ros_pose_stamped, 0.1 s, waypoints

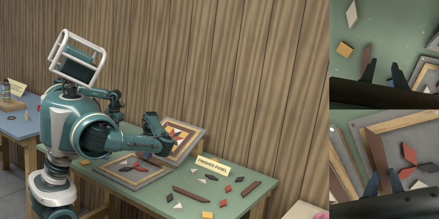R 447 59 61, 0 0 -100, -94 -35 0, 26. L 378 341 97, 0 0 -100, 35 -94 0, 36. Base. Camera -456 -1486 923, 51 80 -32, 86 -51 8
right_pose: {position: {x: 0.4475, y: 0.0586, z: 0.0609}, orientation: {x: 0.821, y: -0.571, z: 0.001, w: 0.002}}
right_gripper: {position: 0.0261}
left_pose: {position: {x: 0.3781, y: 0.3406, z: 0.0968}, orientation: {x: 0.984, y: 0.176, z: 0.000, w: 0.000}}
left_gripper: {position: 0.0363}
base: {forward: 0.0000, left: 0.0000, turn_left: 0.000}

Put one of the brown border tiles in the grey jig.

right_pose: {position: {x: 0.4406, y: 0.0743, z: 0.0491}, orientation: {x: 0.822, y: -0.570, z: 0.002, w: 0.001}}
right_gripper: {position: 0.0230}
left_pose: {position: {x: 0.3780, y: 0.3405, z: 0.0969}, orientation: {x: 0.984, y: 0.177, z: 0.001, w: 0.001}}
base: {forward: 0.0001, left: -0.0001, turn_left: 0.000}
